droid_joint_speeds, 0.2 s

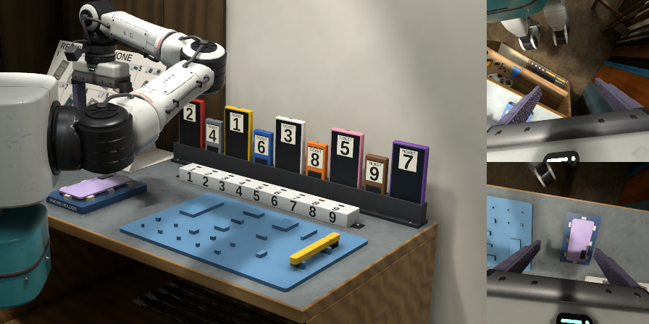R joints 103 32 -86 83 -81 102 -88, 512 -171 154, 0 0 -100, 64 77 0, 128. L joints 116 45 -88 121 -63 98 -102, 337 159 181, 0 0 -100, 0 100 0, 128. Torso joints 261. Camera -1168 -424 639, 95 -3 -31, -3 -100 1

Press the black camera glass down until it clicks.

done
